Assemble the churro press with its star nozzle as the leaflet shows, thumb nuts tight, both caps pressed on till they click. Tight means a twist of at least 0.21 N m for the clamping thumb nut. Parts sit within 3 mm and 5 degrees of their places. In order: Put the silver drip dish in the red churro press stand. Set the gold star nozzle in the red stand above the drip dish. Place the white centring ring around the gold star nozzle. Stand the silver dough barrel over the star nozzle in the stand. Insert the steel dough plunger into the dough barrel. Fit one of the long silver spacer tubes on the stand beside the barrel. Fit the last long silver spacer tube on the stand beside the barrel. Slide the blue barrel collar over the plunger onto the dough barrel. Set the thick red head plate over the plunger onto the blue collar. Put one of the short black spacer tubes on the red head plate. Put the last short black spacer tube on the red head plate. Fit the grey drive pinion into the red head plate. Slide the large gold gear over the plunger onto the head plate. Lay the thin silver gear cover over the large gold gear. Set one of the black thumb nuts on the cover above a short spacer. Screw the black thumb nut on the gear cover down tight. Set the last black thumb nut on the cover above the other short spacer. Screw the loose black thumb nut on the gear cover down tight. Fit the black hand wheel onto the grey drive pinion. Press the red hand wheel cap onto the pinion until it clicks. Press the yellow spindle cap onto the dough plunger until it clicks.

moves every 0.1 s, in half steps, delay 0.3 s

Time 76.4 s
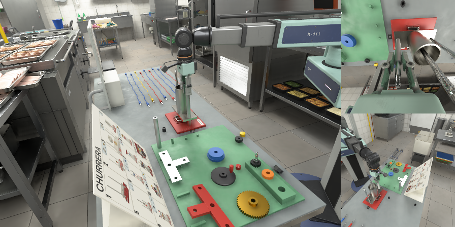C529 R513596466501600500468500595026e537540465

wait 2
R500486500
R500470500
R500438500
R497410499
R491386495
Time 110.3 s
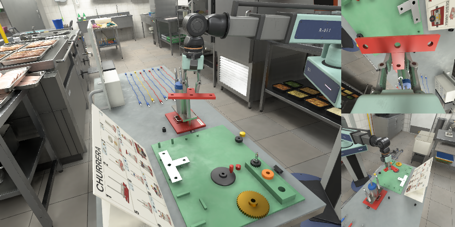C529 R515580435491599496401491507031e545527441

R500428616499580492500
R500426616499580492500
R500428616499578494500
R500434611499578494500
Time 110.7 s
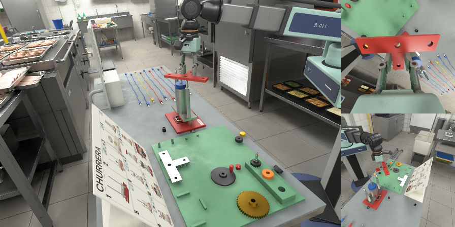C529 R515568454493600498413495549031e543517456

R500456600501572493500
R500482585502564495500
R500522561501544497500
R500552539
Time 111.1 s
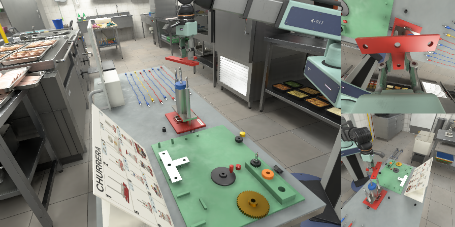C529 R515557472497600499442499581031e540507471

R500562520500508500500
R500552509
R501530502
hold
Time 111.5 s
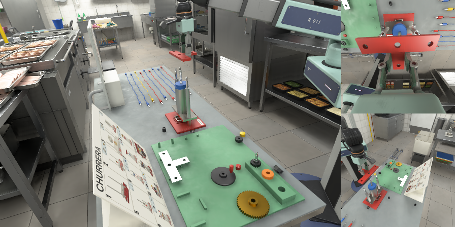C529 R515558484500600500468500595031e539508480

R502502499
hold
hold
hold
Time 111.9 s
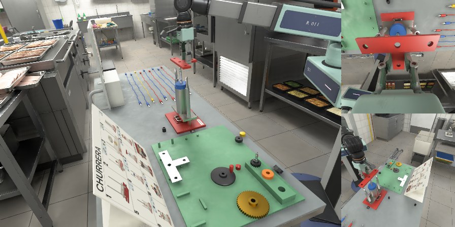C529 R515566485500600500468500595031e539514481

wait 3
R500504500
R501512502
R501520502500502500500
R501524502
R500528500
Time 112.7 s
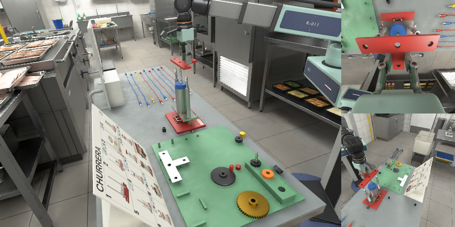C529 R515566485500600500468500595031e539515481

R500528500
R500530500
R500532500
R502534499
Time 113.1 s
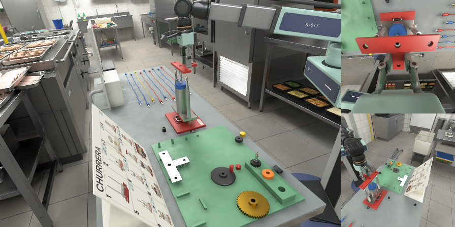C529 R515571485500600500469500595031e539518481

R502532499
R502532499
R500532500
R500534500
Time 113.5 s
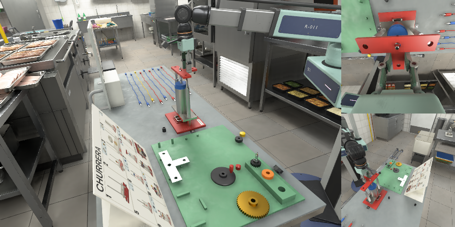C529 R515577485500600500469500595031e539523481

R500532500
R500528500
R500526500
R500522500
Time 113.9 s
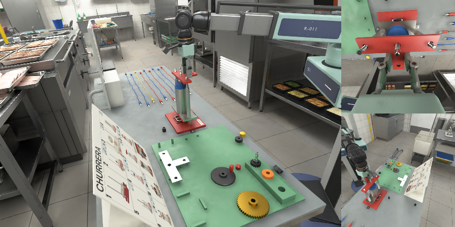C529 R515582485500600500469500595031e539528481

R500516500
R500510500
hold
hold
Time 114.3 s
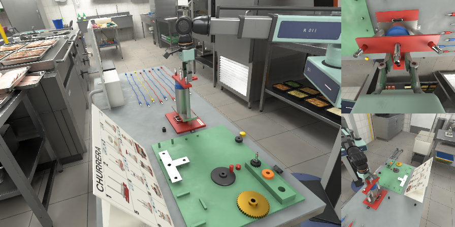C529 R515587485500600500469500595031e539532481

hold
hold
R500500500500500500510
hold
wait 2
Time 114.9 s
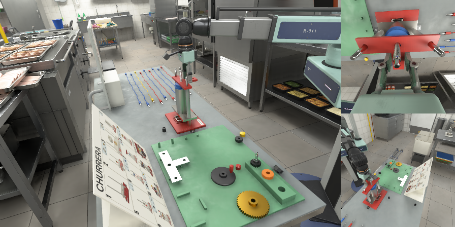C529 R515588485500600500469500595031e539534481

hold
hold
hold
hold
R502486499
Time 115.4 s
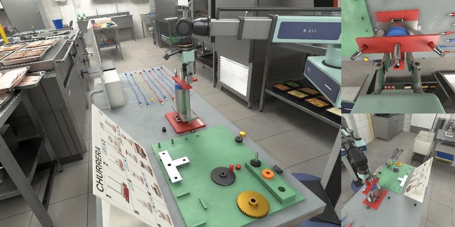C529 R515588485500600500469500595042e539534481

R502468499
R500436500
R497408499500500500494
R484388494
R468386488501506502500
R437414475504534505500
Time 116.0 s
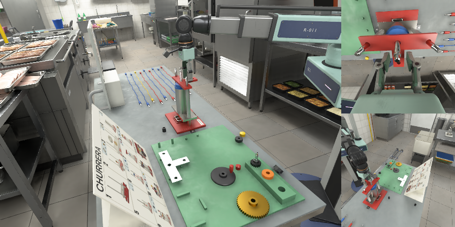C529 R515584485500600500469500595042e539530481

R411450467508564509500
R387490456512584512500
R378520451511588515500
R389534446510586518500
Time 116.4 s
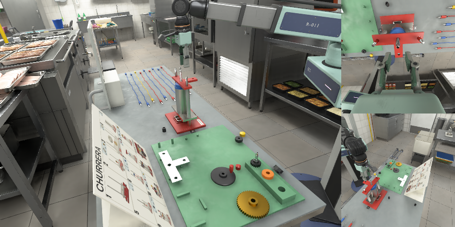C529 R511567484499600501473499596036e535516480

R411540445509584520500
R437542440508590523500
R457546440507594525500
R470552441505594526500
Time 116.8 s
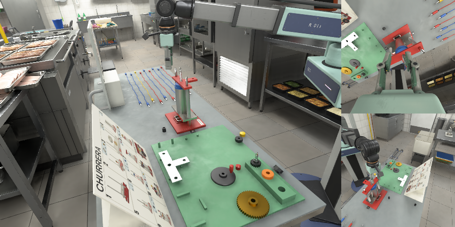C529 R493568476495599509519493598036e520516470

R480562450503586527500
R488582462502560519500
R492604473501534513500
R496628486
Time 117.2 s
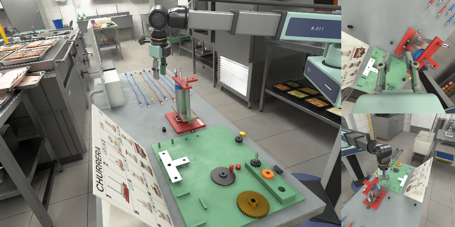C529 R484575467489598517564494576036e515523458

R499642492
R501648497
R501648497
R500642500
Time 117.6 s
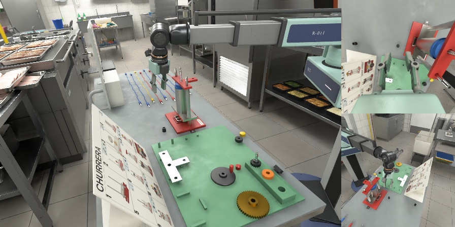C529 R482590462486596522582499557036e515536451

R500630500
R500602500
R500572500
R500540500
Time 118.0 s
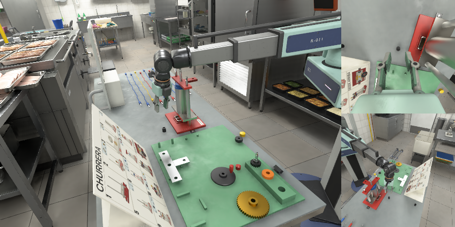C529 R482613462485596522583500556036e515557451

hold
hold
hold
hold
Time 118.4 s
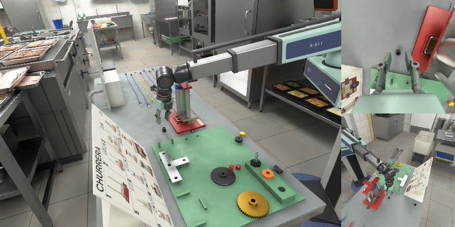C529 R482627462485596522583500556036e515569451

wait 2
R502510499
R501520497
R501536497497500499500
R501546497
R501546497
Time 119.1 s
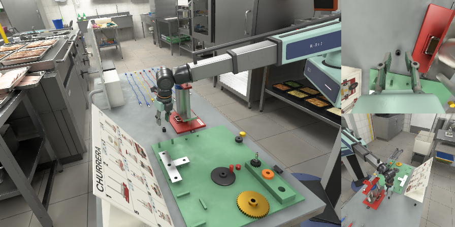C529 R482629462485596522583500556036e515570451

R502538499
R500524500
hold
hold
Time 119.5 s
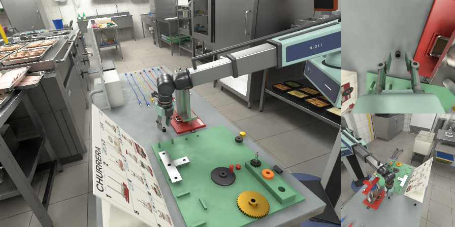C529 R482635461486597521583500556036e515575451

R500500500500500500464
hold
hold
hold
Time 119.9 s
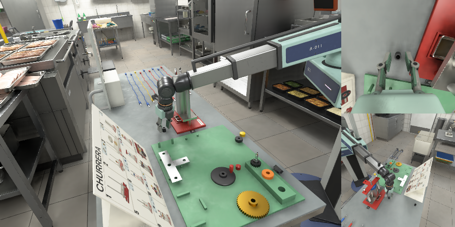C529 R482638461486597521583500556036e515578451

hold
hold
hold
hold
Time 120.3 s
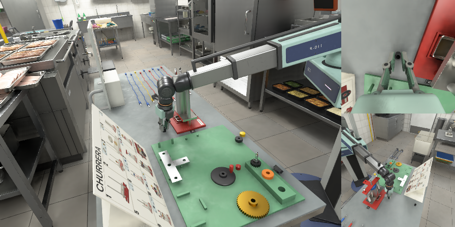C529 R482638461486597521583500556016e515578451

R500488500
R500470500
R500434500
R500402500
R500374500
R502358499
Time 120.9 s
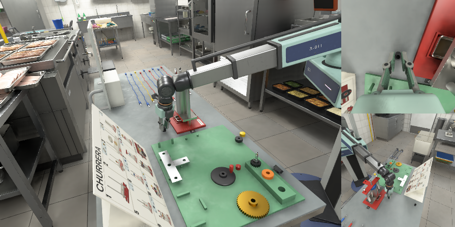C529 R482636461486597521583500556016e515576451

R502350499
R503348501
R512352502
R521358504500498500500
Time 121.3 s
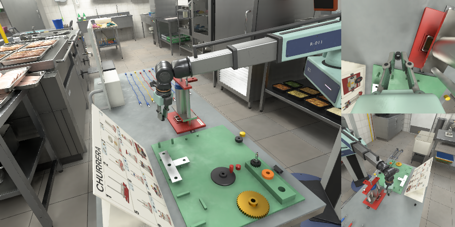C529 R482619461485597521583500556016e515561451

R535378505499482498500
R543396508498464496500
R552416510498442496500
R559426511498430496500
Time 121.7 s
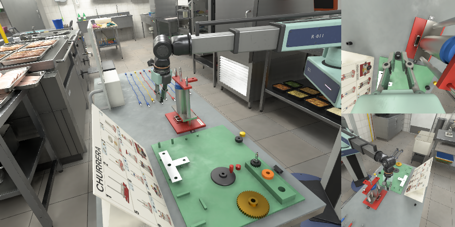C529 R484595461485597521582500557016e517541451

R568434512497422497500
R577440512497418499500
R582442512498418501500
R584446513502418504500
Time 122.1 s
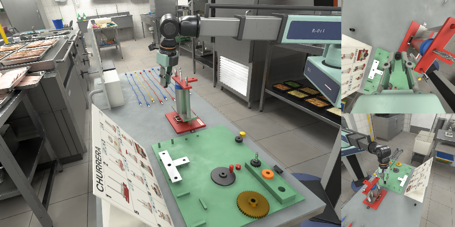C529 R491579463482597516565500576016e526527455

R578454514502422506500
R570470511502430506500
R549494507502452504500
R528512505501474502500
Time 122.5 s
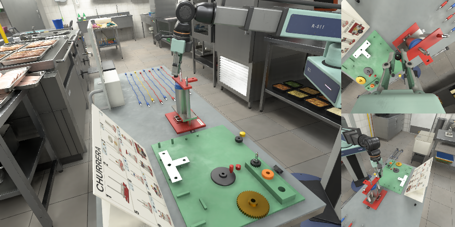C529 R504570465477597506526501596016e541519461

R510518502
R503512501
hold
hold
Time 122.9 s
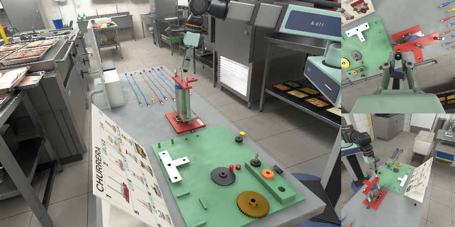C529 R513567466474597499495500600016e552518466

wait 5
R500508500
R500514500
R500522500
R500526500
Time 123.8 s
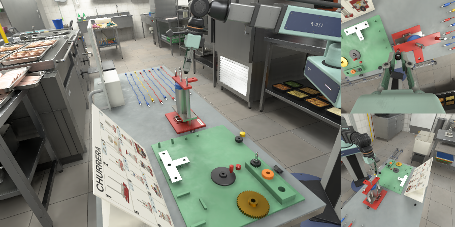C529 R513568466474597499494500600016e552519466

R500526500
R500528500
R500528500
R500532500
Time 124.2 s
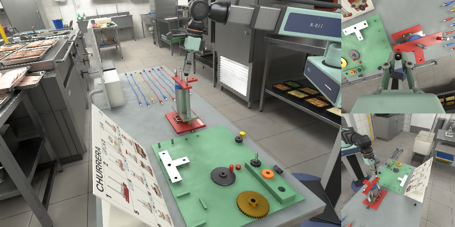C529 R513571466474597499494500600016e553521466

R500532500
R500532500
R500528500
R500526500
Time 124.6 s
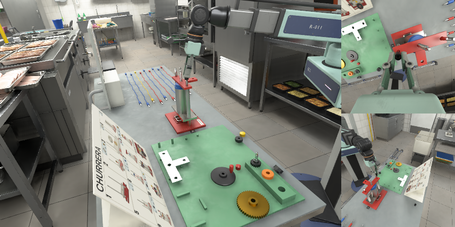C529 R513576466474597499494500600016e553525466

R500520500
R500518500
hold
hold
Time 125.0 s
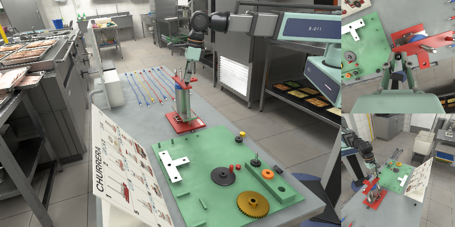C529 R513581466474597499494500600016e553529466

hold
hold
R500500500499500498512
hold
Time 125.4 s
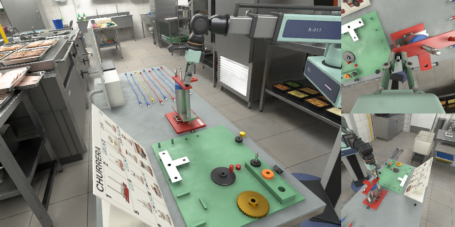C529 R513583466474597499494500600016e553531466

hold
hold
hold
hold
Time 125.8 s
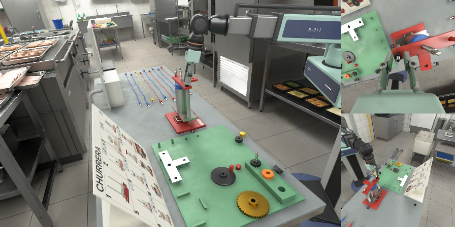C529 R513583466475597498494500600028e553531466

R500488500
R500474500
R497448499
R488432497500498500508
R464434487500492500500
R436456478500486500500
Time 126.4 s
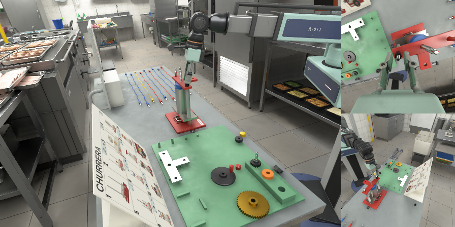C529 R513581466475597498494500600028e552530466

R408494468500480500500
R389528461500478500500
R379550459499476498500
R377560458501476497500
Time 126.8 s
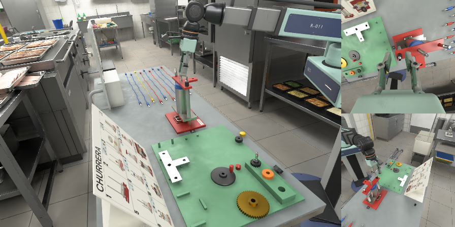C529 R507571464475597497490500599036e548521465

R375562458500474500500
R376564456500474500500
R378566455500474500500
R378568455500474500500
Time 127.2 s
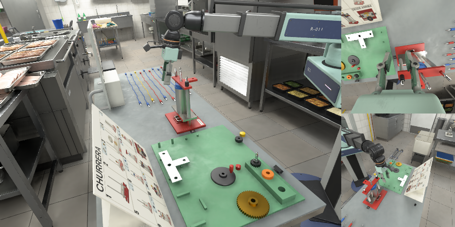C529 R488579458477597494477500597036e529526462

R382572453500474500500
R383574453498474501500
R389578450498470501500
R390580448499468503500
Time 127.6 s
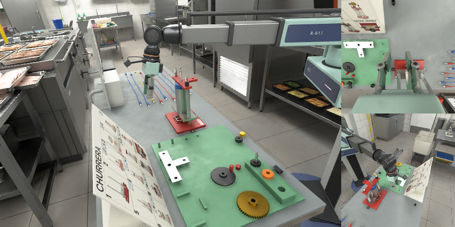C529 R469589451478597491463500593036e509534457

R394584448499464503500
R396586447499464503500
R400590445499464503500
R402592447499466503500
